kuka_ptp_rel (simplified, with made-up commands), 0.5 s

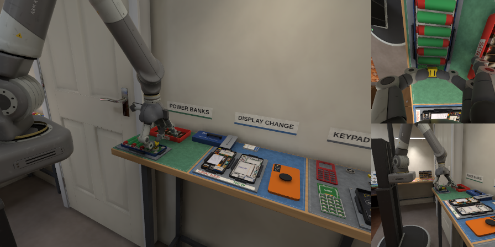R joints 38 17 14 132 -12 33 -39, 432 -157 38, 7 1 -100, 98 17 7, 15, tips 0 -22 157, 30 98 175, 0 16 160, -30 108 170. Torso joints 761. Base. Camera -101 -705 406, 75 56 -35, 61 -79 2

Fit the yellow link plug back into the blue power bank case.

PTP_REL {A1 0.10, A2 0.10, A3 -0.04, A4 0.03, A5 0.22, A6 -0.14, A7 0.35}
GRIP(0.3)
SET_index({index_x 0.0, index_y 9.1, index_z -5.1})
SET_ring({ring_x 0.0, ring_y 3.8, ring_z -2.0})
